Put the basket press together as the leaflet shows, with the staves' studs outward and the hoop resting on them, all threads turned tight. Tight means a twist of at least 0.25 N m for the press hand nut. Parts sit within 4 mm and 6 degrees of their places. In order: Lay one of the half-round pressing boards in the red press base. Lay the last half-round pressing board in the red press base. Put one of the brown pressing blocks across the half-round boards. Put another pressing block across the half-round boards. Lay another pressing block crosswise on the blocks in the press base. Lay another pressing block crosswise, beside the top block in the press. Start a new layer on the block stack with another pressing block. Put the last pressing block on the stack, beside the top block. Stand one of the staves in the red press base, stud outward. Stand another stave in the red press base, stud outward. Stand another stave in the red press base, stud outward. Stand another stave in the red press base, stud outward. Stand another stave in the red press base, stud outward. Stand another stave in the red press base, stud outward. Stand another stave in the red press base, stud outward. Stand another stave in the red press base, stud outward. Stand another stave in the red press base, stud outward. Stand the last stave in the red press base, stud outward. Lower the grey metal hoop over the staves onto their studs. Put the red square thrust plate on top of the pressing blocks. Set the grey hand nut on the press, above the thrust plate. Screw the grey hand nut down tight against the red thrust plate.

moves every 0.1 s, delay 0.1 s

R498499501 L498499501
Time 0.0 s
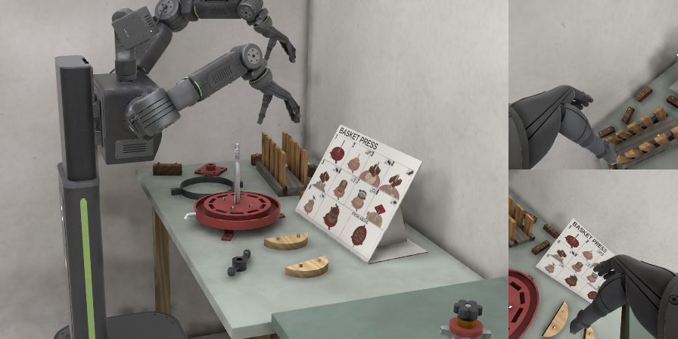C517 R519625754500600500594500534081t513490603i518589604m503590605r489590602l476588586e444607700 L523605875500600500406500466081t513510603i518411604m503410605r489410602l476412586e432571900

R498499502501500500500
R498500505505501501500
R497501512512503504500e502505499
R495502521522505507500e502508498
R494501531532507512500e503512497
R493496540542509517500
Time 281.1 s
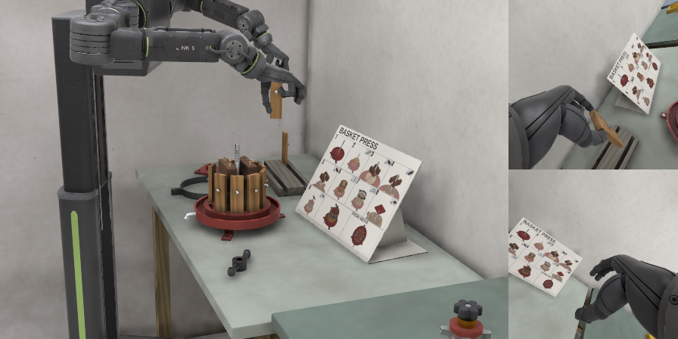C517 R521598685522596517592474530059t512504605i520575605m506575606r491534555l482533550e420557647 L520616850495598480402499519021t513484604i512438605m506463553r492465547l482465543e439556905

hold
L499499500499500500500
hold
hold
hold
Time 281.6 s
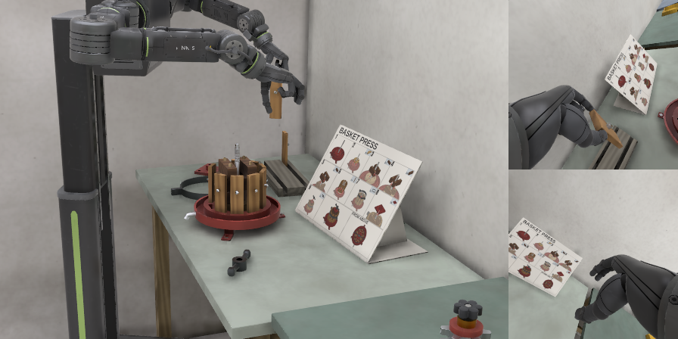C517 R521598685522596517592474530059t512504605i520575605m506575606r491534555l482533550e420557647 L520615849495598480402499520021t513484604i512438605m506463553r492465547l482465543e439556905

L495498492500508500500
L491497483500516500500
L488496476500522500500
L487496473500524500500
L486496472500525500500
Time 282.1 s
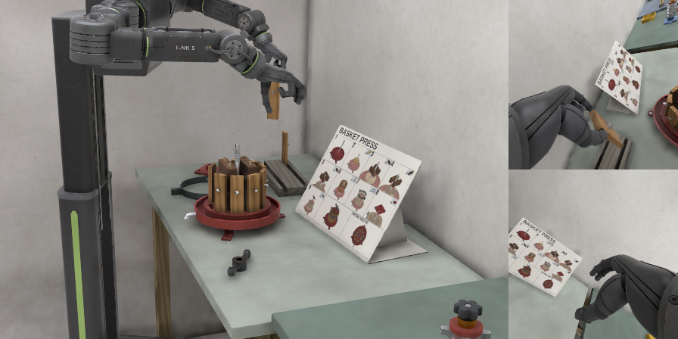C517 R521598685522596517592474530059t512504605i520575605m506575606r491534555l482533550e420557647 L518615844492598481407499536021t513484604i512438605m506463553r492465547l482465543e440557905

L485497472500525500500
L484497471499525500500
L484498471499525500500
L483498470499525500500
L482499469500525500500
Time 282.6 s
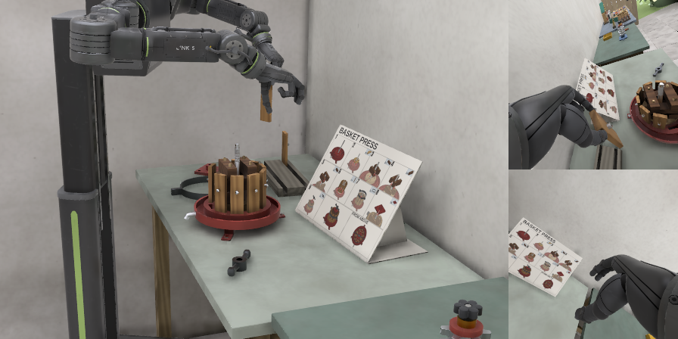C517 R521598685522596517592474530059t512504605i520575605m506575606r491534555l482533550e420557647 L512614832486598485426499567021t513484604i512438605m506463553r492465547l482465543e446559904

L480500467500525500500
L479501466500525500500
L477502464500525500500
L474503461500524501500
L469505455499519501500
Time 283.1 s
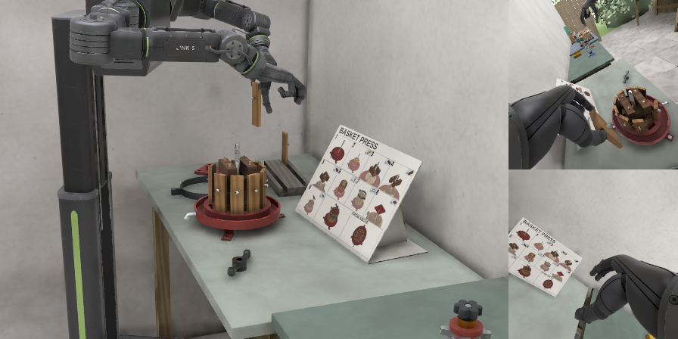C517 R521598685522596517592474530059t512504605i520575605m506575606r491534555l482533550e420557647 L504614818481598491454499589021t513484604i512438605m506463553r492465547l482465543e455563901

L464507450499512500500e531512483
L459510446499506500500
L456513445
L454516446
L454520447
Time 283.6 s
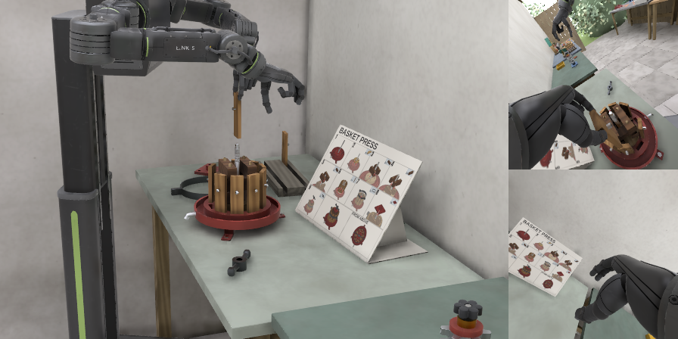C517 R521598684521596517592474530059t512504605i520575605m506575606r491534555l482533550e420557647 L489619797480598494467499595021t513484604i512438605m506463553r492465547l482465543e468569894

L455525449
L457530452
L464537459
L473542468
L488546481
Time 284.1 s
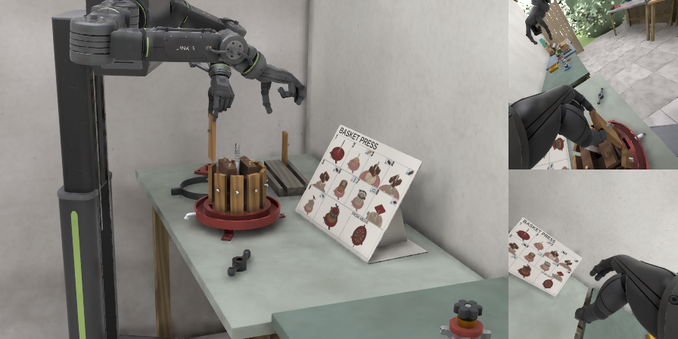C517 R521599684521596517592474530059t512504605i520575605m506575606r491534555l482533550e420557647 L474629778480598494467499595021t513484604i512438605m506463553r492465547l482465543e480585878

L500548493
L506548500e492515496
L504547502
L502543502
L499539502
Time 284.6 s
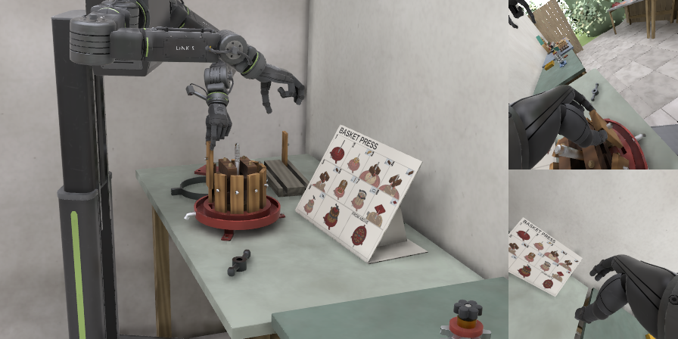C517 R521598684521596517592474530059t512504605i520575605m506575606r491534555l482533550e420557647 L472650773479598494467499595021t513484604i512438605m506463553r492465547l482465543e478596873

L499531502
L498523501
L499513501
hold
hold
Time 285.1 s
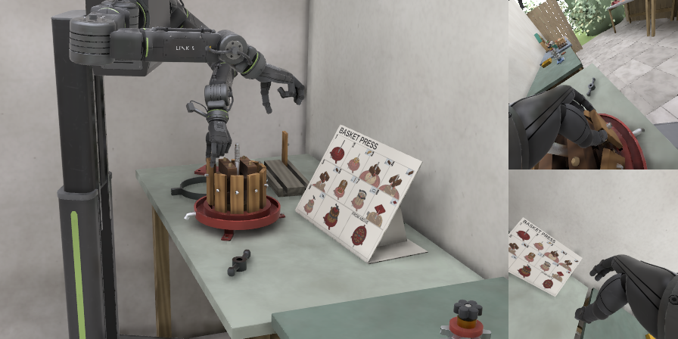C517 R521598684522596517592474530059t512504605i520575605m506575606r491534555l482533550e420557647 L472661773480598494467499594021t513484604i512438605m506463553r492465547l482465543e475601871

hold
hold
hold
hold
hold
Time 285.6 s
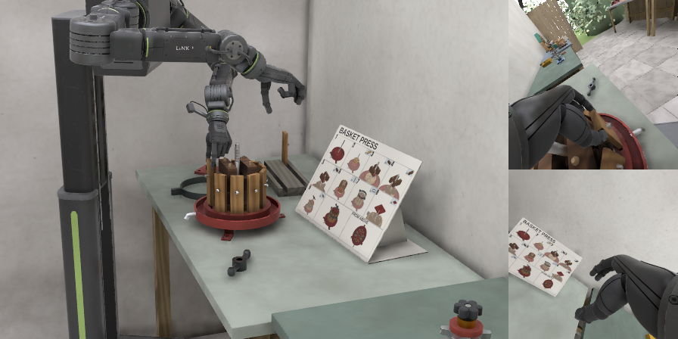C517 R521598684522596517592474530059t512504605i520575605m506575606r491534555l482533550e420557647 L472662773480598494467499594021t513484604i512438605m506463553r492465547l482465543e475601871

L500499502
hold
hold
hold
hold
L499501501
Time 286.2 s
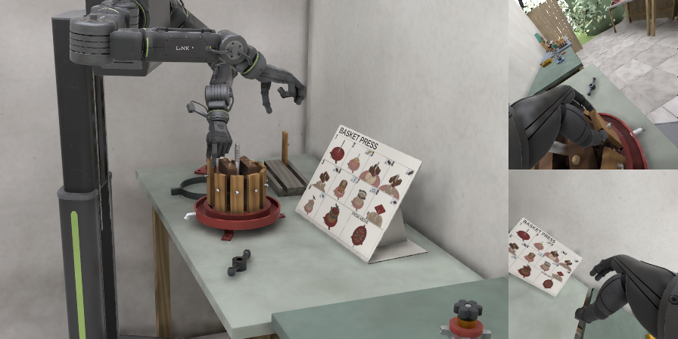C517 R521598684522596517592474530059t512504605i520575605m506575606r491534555l482533550e420557647 L472661774480598494467499594021t513484604i512438605m506463553r492465547l482465543e475601871

L500502502
L500504503500501500500
L501504503
L500505503
L500505502
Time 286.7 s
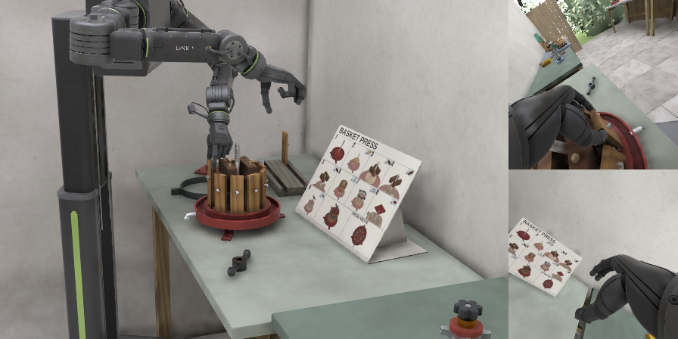C517 R521598684522596517592474530059t512504605i520575605m506575606r491534555l482533550e420557647 L473663774480598494468499595021t513484604i512438605m506463553r492465547l482465543e475601872

L499506501
L499506501
L499506501
L499506501
L499506501
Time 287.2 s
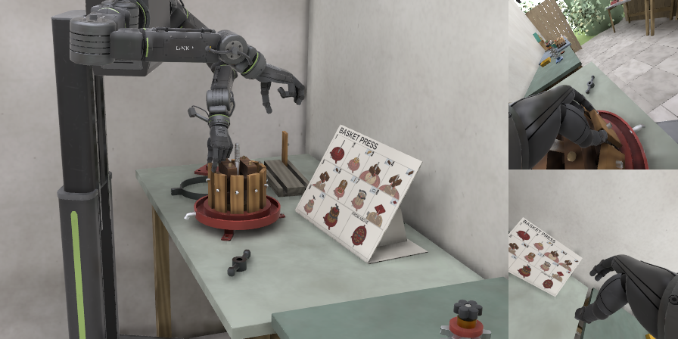C517 R521598684522596517592474530059t512504605i520575605m506575606r491534555l482533550e420557647 L473665774480598494468499595021t513484604i512438605m506463553r492465547l482465543e475601871

L499506501
L499506501500500499500
L499505501
L499505501
L499505501
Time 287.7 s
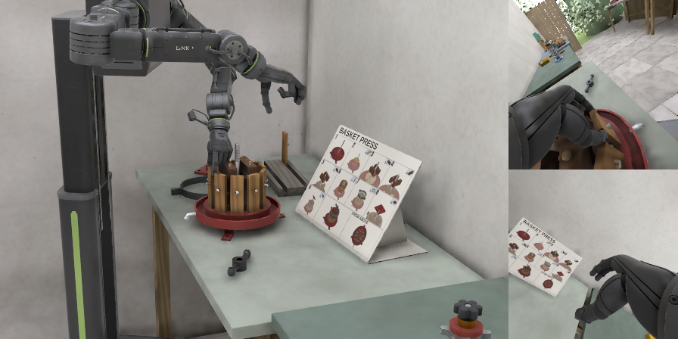C517 R521598684522596517592474530059t512504605i520575605m506575606r491534555l482533550e420557647 L473668774480598494468499595021t513484604i512438605m506463553r492465547l482465543e474603871

L499504501
hold
hold
Lt500490499i501511498r499499500
Lt500492499i501509498m500499500
hold
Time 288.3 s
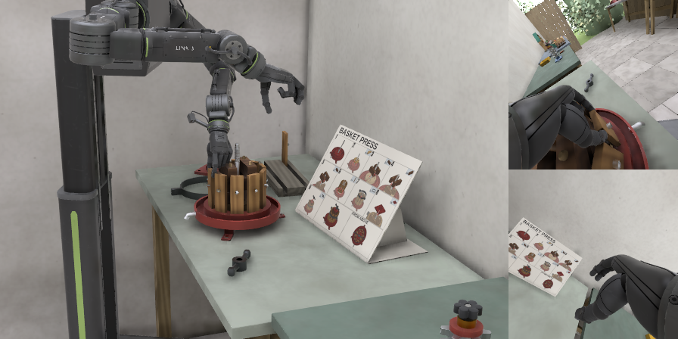C517 R521598684522596517592474530059t512504605i520575605m506575606r491534555l482533550e420557647 L473669774481598494468500595021t513484604i512438605m506463553r492465547l482465543e474603870

Lt500496499i500504499
Lt500499500i500500501m500501500r501500500
Lt500501500i500499500
Lt500501500i500499500
Lt500502500i500498500
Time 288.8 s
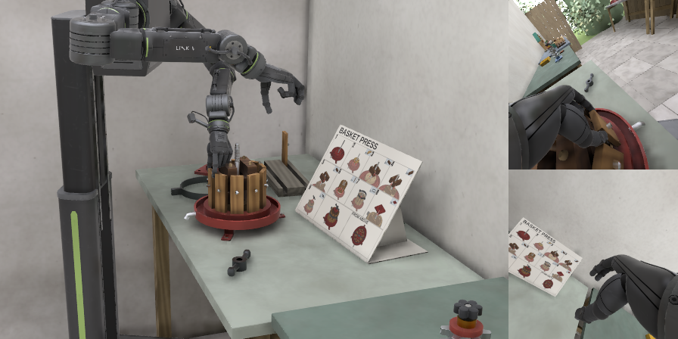C517 R521598684522596517592474530059t512504605i520575605m506575606r491534555l482533550e420557647 L473669774481598494468500595023t512485605i512436606m506463553r492464547l482465543e474603870

Lt500503500i500497500
hold
Lr499500500
L499497501
L499491501
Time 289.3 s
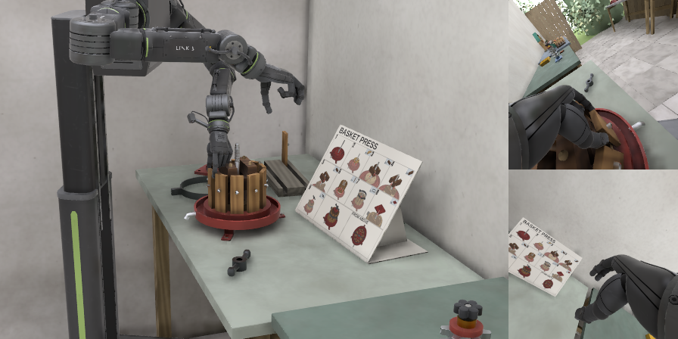C517 R521598684522596517592474530059t512504605i520575605m506575606r491534555l482533550e420557647 L473669774481598494468500595027t512488605i512433605m506463553r492464547l482465543e474603870

L500481502
L500470504
L503461511
L508456521m500500504r501502502l500501503e506467523
L514457535m500500505r500502505
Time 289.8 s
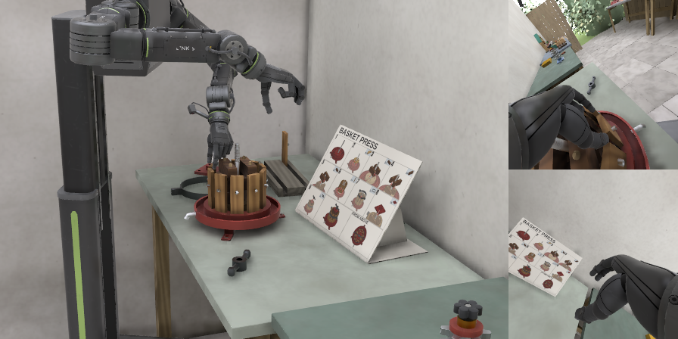C517 R521599684522596517592474530059t512504605i520575605m506575606r491534555l482533550e420557647 L473661775480598494468500595028t512488605i512433605m506463553r491464547l482465543e475600873

L519462547m500500505r500500504l501501505
L523469556m500500505r500500503l500500503
L526476561m500500504l500500502
L527481563r500500502l500500501
L528485564t500499500r500500502l500500501
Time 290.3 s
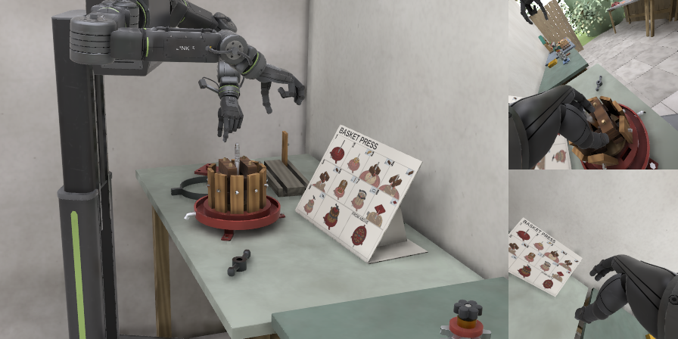C517 R521599684521596517592474530059t512504605i520575605m506575606r491534555l482533550e420557647 L481646794481598494468500595028t512488605i512433605m506463561r492466552l482466548e471581889

L528489564500497500500
L528492564500493500500r500500502l500500501
L525494560500487499500l501501501
L521496552500482499500l501501501
L517497543501479499500
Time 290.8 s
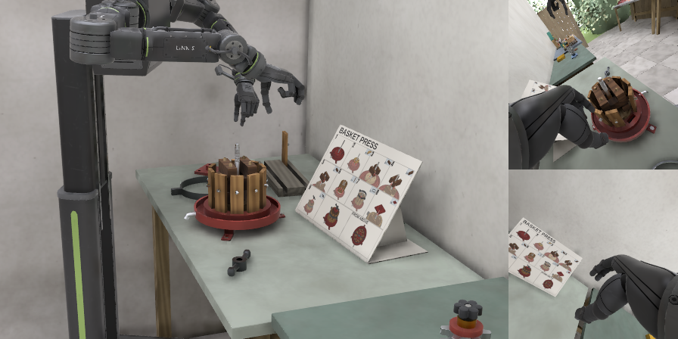C517 R521598684522596517592474530059t512504605i520575605m506575606r491534555l482533550e420557647 L493642820481598492462500592027t512488605i512433605m506463562r492466555l482467549e456567900

L514499536501477499500
L513499533502476499500m499500501
L511499530501475498500
L511499529501475498500
L510500528501476498500
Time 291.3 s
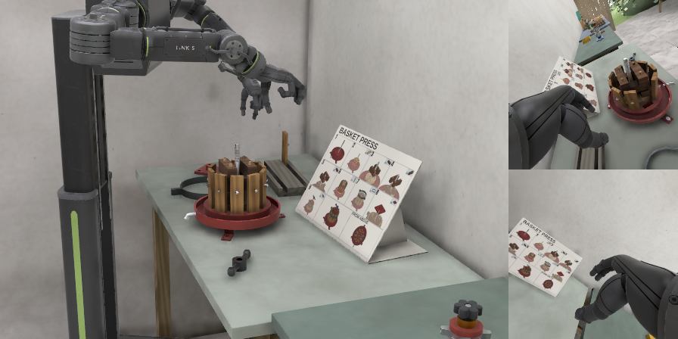C517 R521598685522596517592474530059t512504605i520575605m506575606r491534555l482533550e420557647 L499641835486598488434500575027t512488605i512433605m505463562r492466555l482467550e445562904

L510500527502476499500
L510500527502476499500
L510500526502476499500
L510501525501476499500
L509501524501476499500
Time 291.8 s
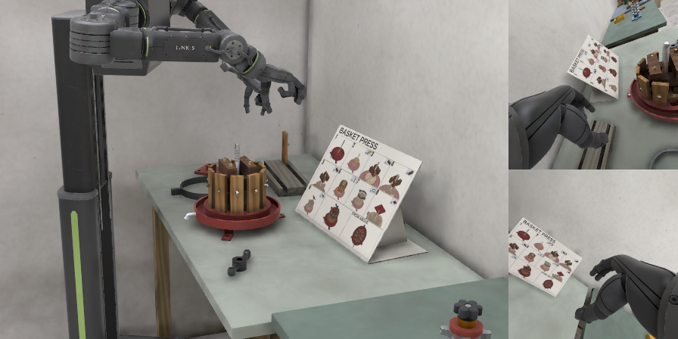C517 R521598685522596517592474530059t512504605i520575605m506575606r491534555l482533550e420557647 L504641847492599486413500549027t512488605i512433605m505463563r492466555l482467550e439559905

L509501524502475499500
L509501524502475500500
L509501524502475500500
L507501520501479499500
L504500512501487499500
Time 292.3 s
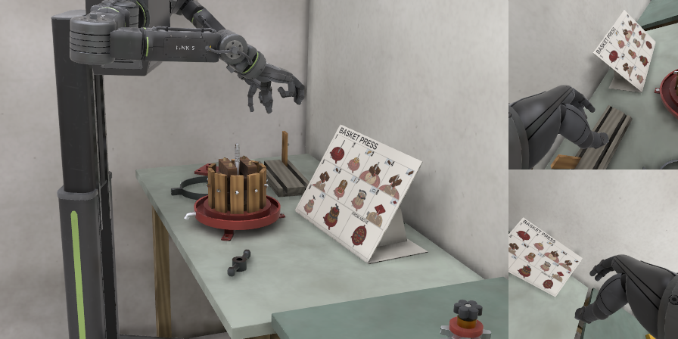C517 R521598685522596517592474530059t512504605i520575605m506575606r491534555l482533550e420557647 L508642856497599486401499516027t512488605i512433605m505463563r492466555l482467550e437558905

hold
hold
hold
L499500500
hold
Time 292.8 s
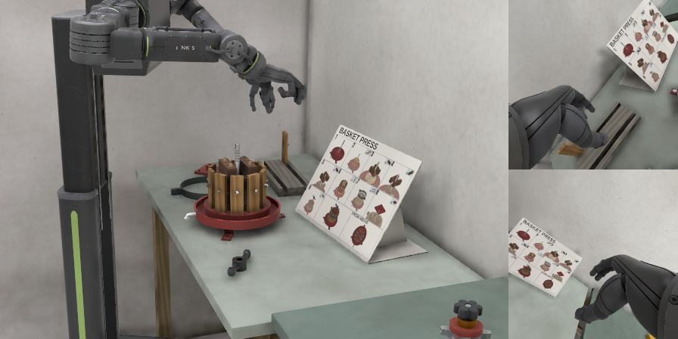C517 R521598685522596517592474530059t512504605i520575605m506575606r491534555l482533550e420557647 L509642859499599487400500504027t512488605i512433605m505463563r492466555l482467550e437558905

L501500504500496500500
L504501511501488500500
L506502517501481500500
L508502521502477500500
L508502522502476500500
L509502522502476500500
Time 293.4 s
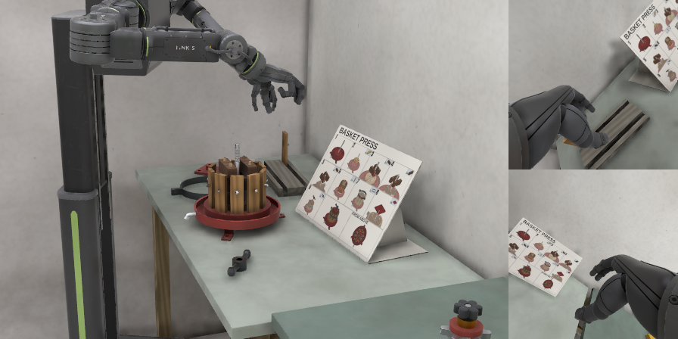C517 R521598685522596517592474530059t512504605i520575605m506575606r491534555l482533550e420557647 L511643864501599488401500487027t512488605i512433605m505463563r492466555l482467550e437558905

L509503522502476501500
L509503522502476501500
L509504522502476501500
L508504522502476501500
L508504523502475501500
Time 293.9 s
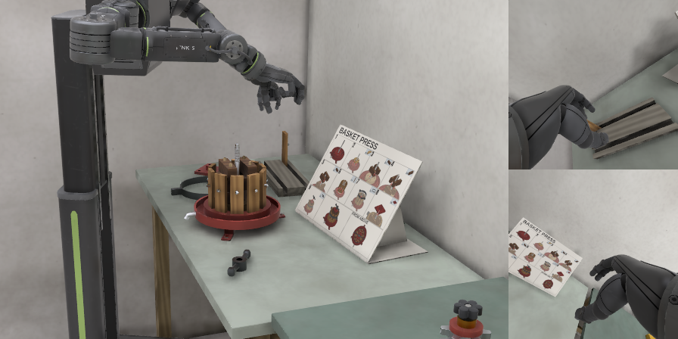C517 R521598685522596517592474530059t512504605i520575605m506575606r491534555l482533550e420557647 L516644873504600491411499455027t512488605i512433605m505463563r492466555l482467550e441560905

L509504522502475501500
L509505522502475501500
L510505522502476501500
L509506523502476501500e519506495
L509506523501476501500e520504494
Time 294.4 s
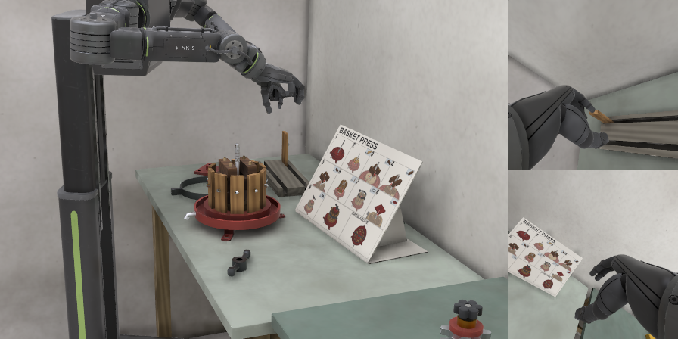C517 R521598685522596517592474530059t512504605i520575605m506575606r491534555l482533550e420557647 L520646883504600495432499426027t512488605i512433605m505463563r492466555l482467550e447563903

L510507523501476501500
L510507524501476501500
L510509524502476501500
L510510524501476502500
L510512524501476502500
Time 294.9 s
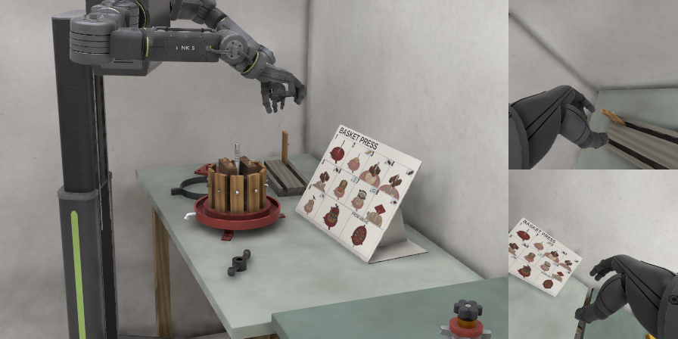C517 R521598685522596517592474530059t512504605i520575605m506575606r491534555l482533550e420557647 L524649893504600498461499408027t512488605i512433605m505463563r492466555l482467550e455565901

L510513525501475502500
L510516525501475501500
L510519524501476501500
L509522521501477501500
L507524518501478501500
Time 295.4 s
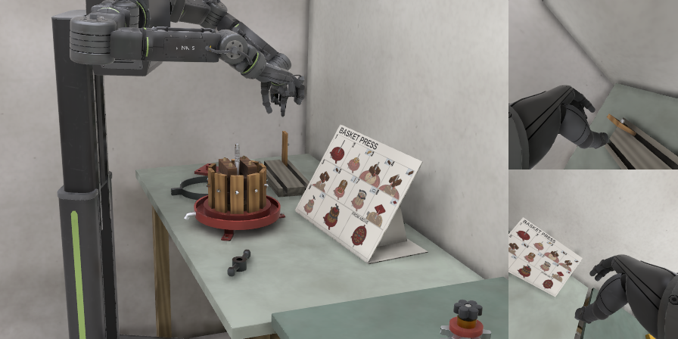C517 R521598685522596517592474530059t512504605i520575605m506575606r491534555l482533550e420557647 L528656903502600499496499400027t512488605i512433605m505463563r492466555l482467550e465570896

L505525513500481501500
L503524509500485501500
L501521504500489501500
L499516502
L499510501e509505491
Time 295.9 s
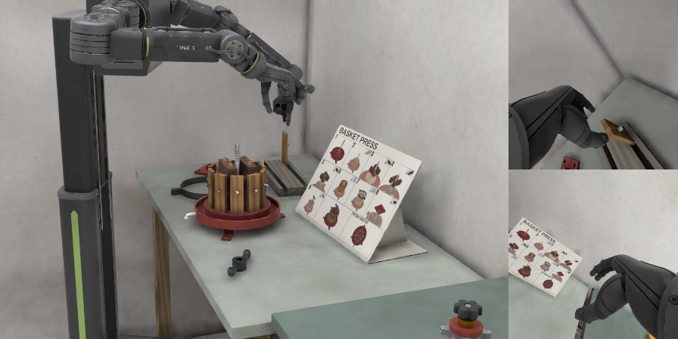C517 R521598685521596517592474530059t512504605i520575605m506575606r491534555l482533550e419557647 L531665908500600499520499402027t512488605i512433605m505463563r492466555l482467550e474578888

L498505500e505501496
hold
hold
hold
hold
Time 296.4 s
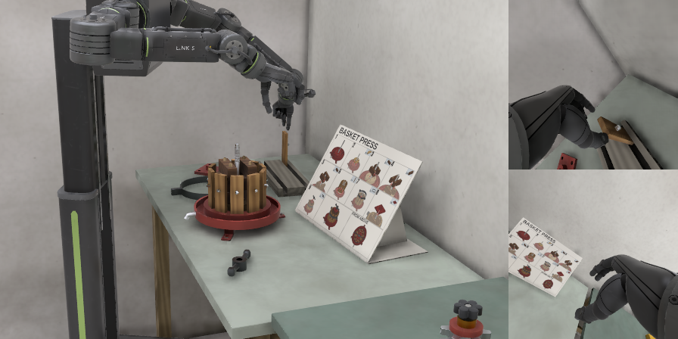C517 R521598685522596517592474530059t512504605i520575605m506575606r491534555l482533550e419557647 L531669908500600500524500403027t512488605i512433605m505463563r492466555l482467550e476579886

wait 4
L498503499t500503500i500498500
L497506499
L497509499
L497510499
L497511500
L497512500
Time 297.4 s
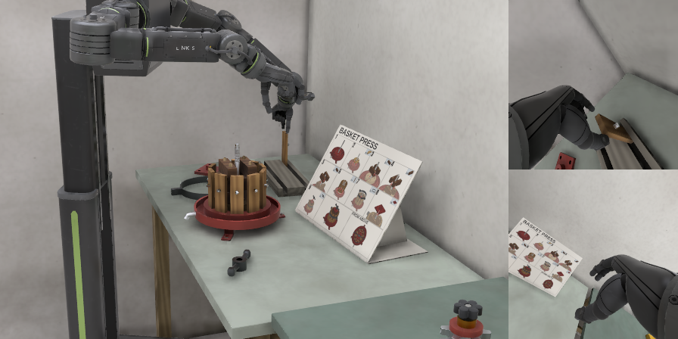C517 R521598685522596517592474530059t512504605i520575605m506575606r491534555l482533550e419557647 L530672908500600500524500403031t512490605i512431605m505463563r492466555l482467550e476580885

L498511500501500499500
L499509500
hold
L499502500500500500500
hold
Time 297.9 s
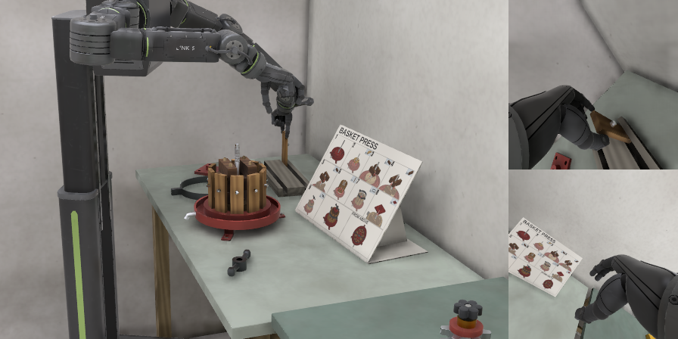C517 R521598685522596517592474530059t512504605i520575605m506575606r491534555l482533550e419557647 L530676908500600501524500403031t512490605i512431605m505463563r492466555l482467550e477583883

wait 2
Lt500497500i500503500
Lt500495500i500505500
Lt500495500
Lt500495500i500505500
Lt500496500i500506500
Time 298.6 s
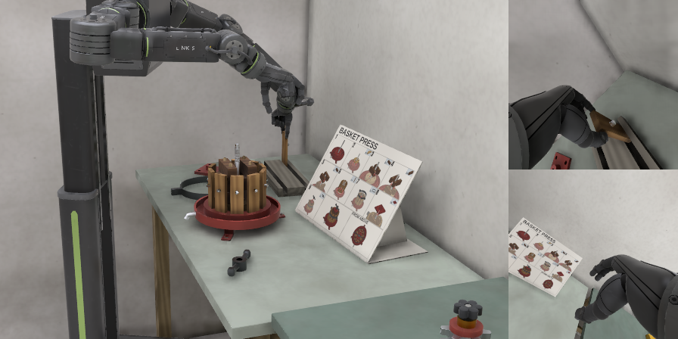C517 R521598685522596517592474530059t512504605i520575605m506575606r491534555l482533550e419557647 L530676908500600500524500403024t512486605i512435605m505463562r492466555l482467550e477584883

Lt500496500i500506500
Li501504499
Lt501492498i501508498m501500498r500500498l500500499
Lt501487497i501512497m501500497l500500498
Lr500500497l501500498
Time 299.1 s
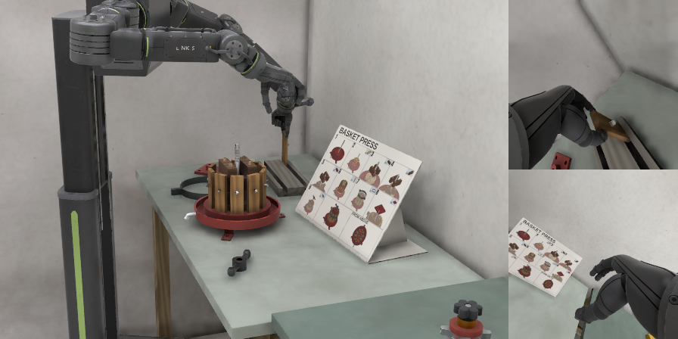C517 R521598685522596517592474530059t512504605i520575605m506575606r491534555l482533550e419557647 L530676908500600500524500403021t513484605i513438605m505463561r492466554l482467549e477584883

L499498500i502512498m500500497l501500498
L499493500i502512498r500500498l501500498
L499485500m500500497r500500498l500500498
L499473501
L498463501500502500500m500500497r500500498l500500498
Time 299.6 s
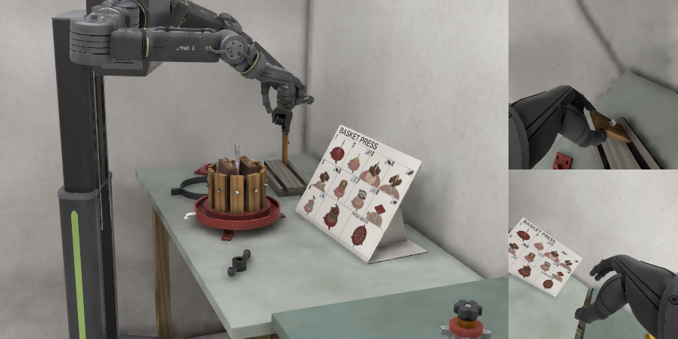C517 R521598685521596517592474530059t512504605i520575605m506575606r491534555l482533550e419557647 L530673908500600500524500403021t513484604i513438605m506463557r492466551l483467546e476582884

L497457499500509500500
L495455497500516500500m500500498r500500498l500499498
L492457495500521500500
L489459493500524500500m500499498r500499498
L487463490499525500500
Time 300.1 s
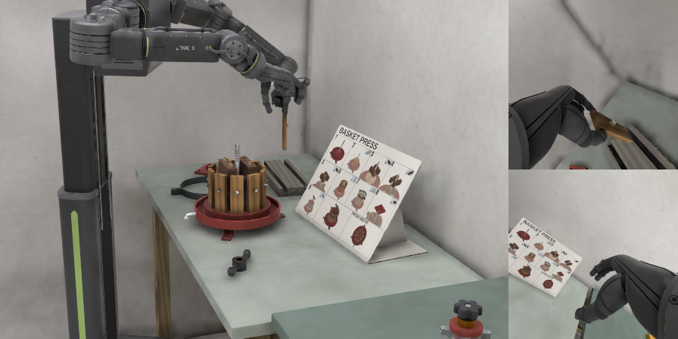C517 R521598685521596517592474530059t512504605i520575605m506575606r491534555l482533550e419557647 L528656907500600500506500400021t513484604i513438605m506463554r492466549l482466544e468572893

L485467488499525500500
L483471486499524500500
L481474484500524500500t501488498r499499499l500499499
L480477483500524500500
L480479482500525500500
